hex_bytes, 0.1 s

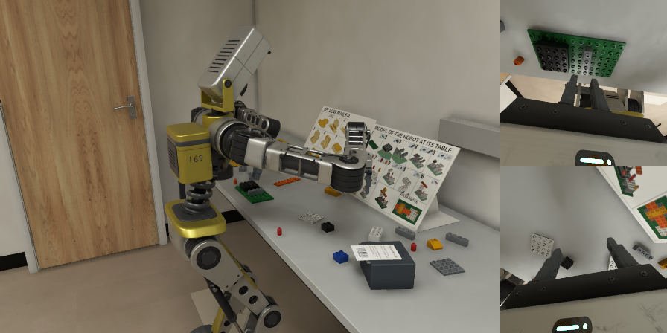R 328 527 1296, 2 99 10, 98 0 -21, 83. L 0 558 1559, -32 94 -9, 28 0 -96, 24. Base. Camera 644, -1 32 95, 100 4 0

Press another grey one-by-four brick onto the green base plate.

7A89257F87DF85589D3E1800800800800800800C76800800800
